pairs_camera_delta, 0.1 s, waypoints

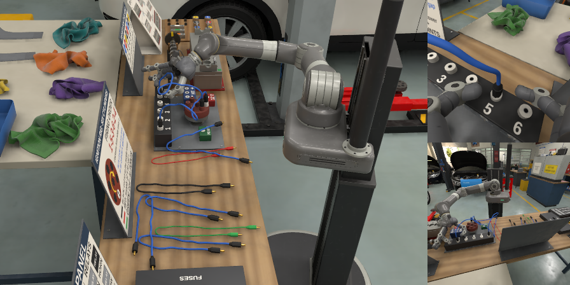R -217 -212 2074, -74 67 -6, -54 -55 64, 50, tips 0 -38 159, 30 124 158, 0 35 161, -30 123 158. Base. Camera 1171, 3 -80 -60

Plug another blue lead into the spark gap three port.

position x=+17 y=-27 z=-8 rotation rx=+0.4 ry=+0.0 rz=+0.0 grip=+1 thumb thumb_x=+0 thumb_y=+0 thumb_z=+1 index index_x=+0 index_y=+1 index_z=-1 middle middle_x=+0 middle_y=+1 middle_z=+0 ring ring_x=+0 ring_y=+3 ring_z=-2 | base forward=+0 left=+0 turn_left=+0.0
